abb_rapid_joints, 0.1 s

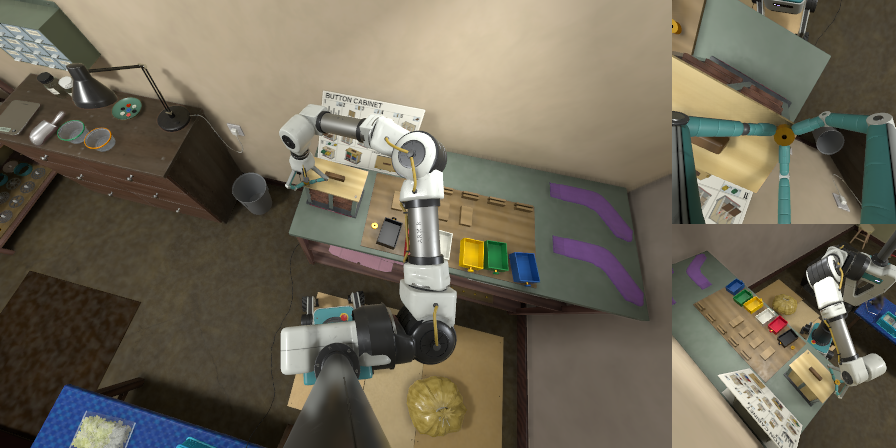R joints 119 7 -129 72 -52 68 162, 600 61 160, 0 0 -100, 38 92 0, 22, tips 0 -17 166, 16 9 167, -14 9 167. Torso joints 330. Base. Camera 99 -7 1031, 35 -3 -94, -9 -100 0
MoveAbsJ [119.0,6.6,-128.9,72.0,-52.3,68.0,161.6], vmax, fine, tool0;
g_MoveTo 21.8;
Set_thumb [0.0,-17.3,166.3];
Set_index [15.7,9.0,166.9];
Set_middle [-14.0,8.6,167.0];
Set_torso [330.0];
Set_base [0.0,0.0,0.0];

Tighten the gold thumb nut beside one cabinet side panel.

MoveAbsJ [118.4,7.0,-127.8,71.9,-53.3,68.7,154.5], vmax, fine, tool0;
g_MoveTo 21.7;
Set_thumb [0.0,-18.3,166.3];
Set_index [16.7,9.0,166.9];
Set_middle [-15.0,8.6,167.0];
